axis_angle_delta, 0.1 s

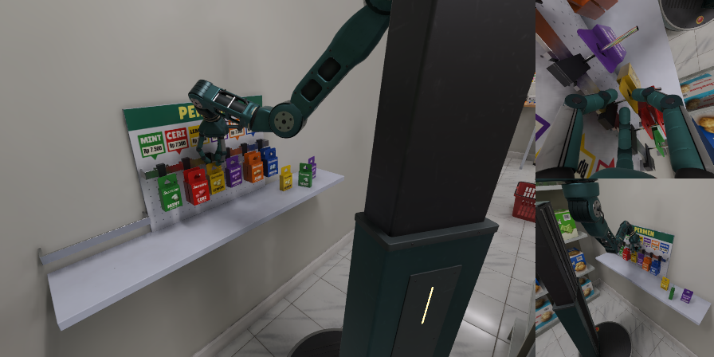R 408 390 225, 8 9 -99, -89 45 -4, 25, tips 0 -21 152, 18 11 153, -18 10 152. Base. Camera -480 385 508, 90 -19 -38, -22 -98 -3

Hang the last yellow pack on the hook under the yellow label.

position: -0.4 -0.4 1.9; rotation: -0.91 -0.41 0.00 0.5; gripper: 2.5; thumb: 0.0 0.0 0.0; index: 0.1 0.0 0.0; middle: 0.1 -0.1 0.0
base: 0.0 0.0 0.0
